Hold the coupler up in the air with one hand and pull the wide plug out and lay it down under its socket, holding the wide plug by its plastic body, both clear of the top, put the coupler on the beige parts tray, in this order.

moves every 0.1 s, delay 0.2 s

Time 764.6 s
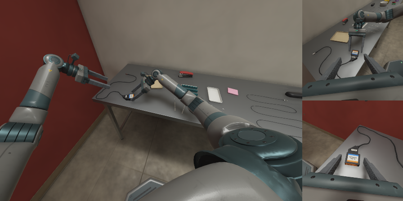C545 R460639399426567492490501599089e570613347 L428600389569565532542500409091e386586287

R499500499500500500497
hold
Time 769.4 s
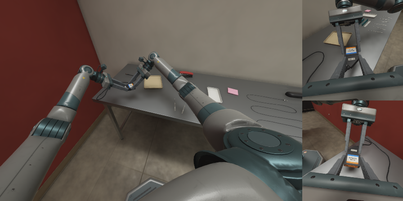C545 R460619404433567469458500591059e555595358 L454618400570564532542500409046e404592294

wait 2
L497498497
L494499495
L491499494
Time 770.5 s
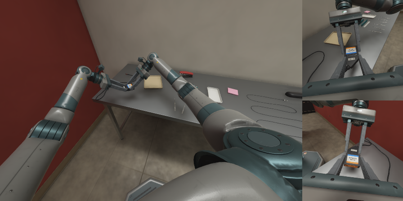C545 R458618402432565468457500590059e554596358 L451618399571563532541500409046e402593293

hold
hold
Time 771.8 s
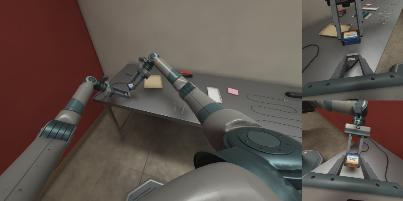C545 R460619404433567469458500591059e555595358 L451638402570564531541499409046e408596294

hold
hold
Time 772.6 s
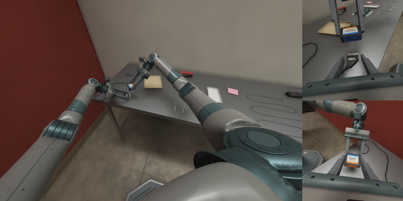C545 R460619404433567469458500591059e555595358 L452641402570564532542500409067e410596295

R513500516500507500500 L489481492500500500508
R522501528500512500500 L481472489
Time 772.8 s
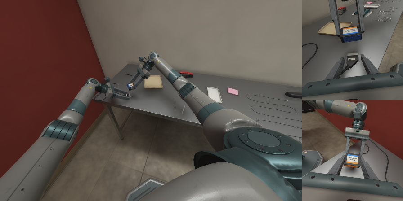C545 R460619404433567469458500591059e555595358 L452641402570564532542500409067e410596295

R529501538500515500500 L474466486500500500528
R534502545501518500500 L465465482e474495490
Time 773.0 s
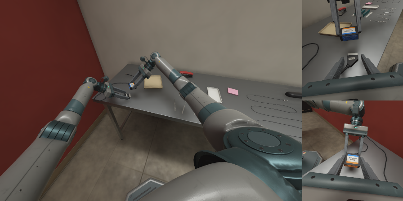C545 R463619407431567472462500593059e556595358 L450638401570564532542500409075e408596294

R538502549501520500500 L459466479500500499521e472495488
R539502550501520500500 L456469477e472494487
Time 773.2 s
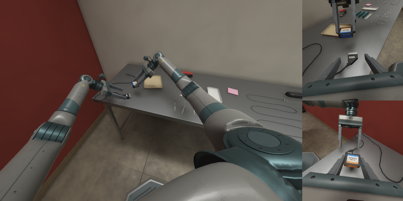C545 R468619414429567478471501596059e559595358 L445632399569564532542500409097e403596292

R541502551500521500500 L457472478500500499510
R540502551500521499500 L464477481
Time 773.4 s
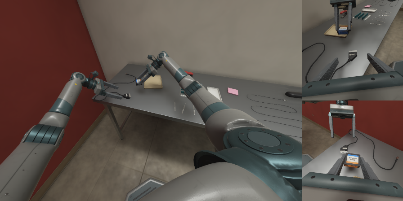C545 R474620423427567487482500598059e563594358 L437626395570564532542500409118e398595290

R541503551500521499500 L473483486500501500500
R540505550501520500500 L484490491
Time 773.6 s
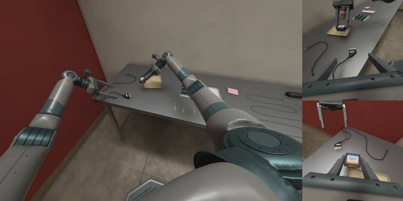C545 R482621432426567495494501600059e566592359 L430622392570564532542500409128e392595287

R539510548501519500500
R532521539501516500500
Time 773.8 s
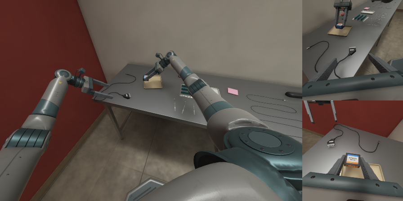C545 R489621441426567504507501600059e568590359 L426619390570564532542500409128e389594285

R523530528501512499500
R512536515501507499500
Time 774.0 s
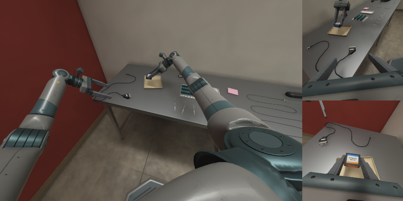C545 R495624450426566512518501598059e568589359 L424619389570564532541500409128e388593285

R505536505
R501530500 L500498498
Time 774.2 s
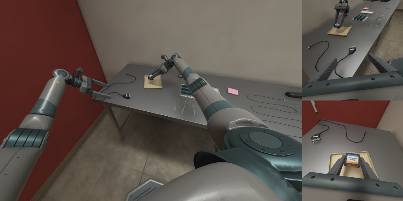C545 R499629455427567517524501597059e568589359 L424619389570564532541500409128e387593285

R500521497
R499510497
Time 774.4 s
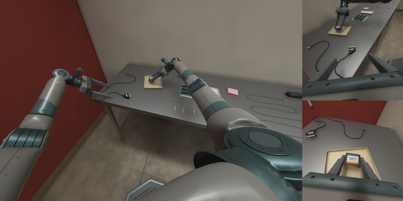C545 R500636456428567519525500597059e566590359 L424619389570564532541500409128e388593285

hold
R500499498
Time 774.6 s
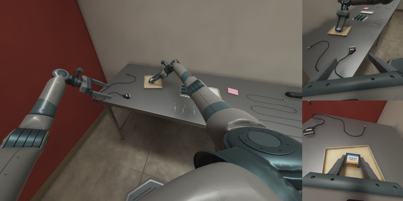C545 R500640456428567519525500597059e565592359 L424619389570564532541500409128e388593285

hold
hold
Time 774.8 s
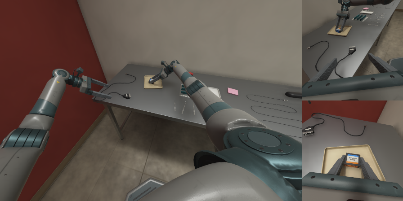C545 R500640456428567519526500597059e565592359 L424619389570564532541500409128e387593285

hold
R500499498500500500522
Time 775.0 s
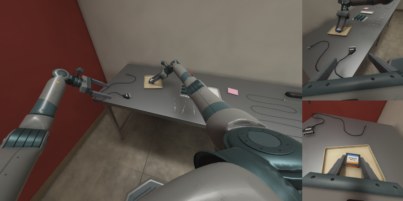C545 R500640456428567519526500597059e565592359 L424619389570564532541500409128e388593285

hold
hold
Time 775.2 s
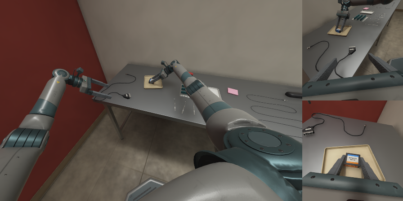C545 R500640456428567519526500597059e565592359 L424619389570564532541500409128e388593285

hold
R501493497
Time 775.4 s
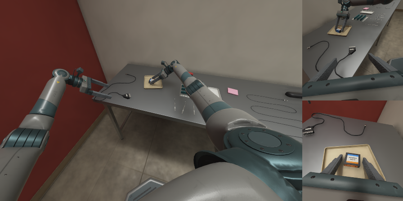C545 R500641456428567519525501597081e565592359 L424619389570564532541500409128e388593285

R505485495
R511475494500500500507e510498499
R516466493
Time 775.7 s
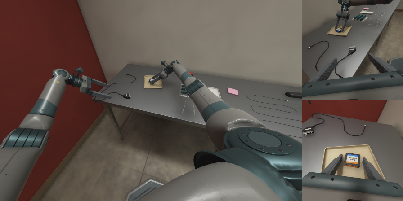C545 R500640456428567519525501597081e565592359 L425619389570564532541500409128e388593285

R520458493500500500517
R523452492
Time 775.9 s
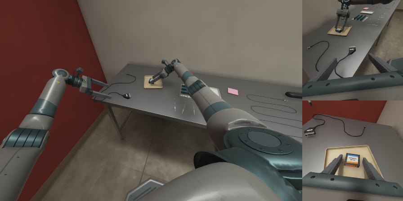C545 R502637455428567519526500597088e568592358 L425619389570564532541500409128e388593285

R524450491500500500516
R524452491
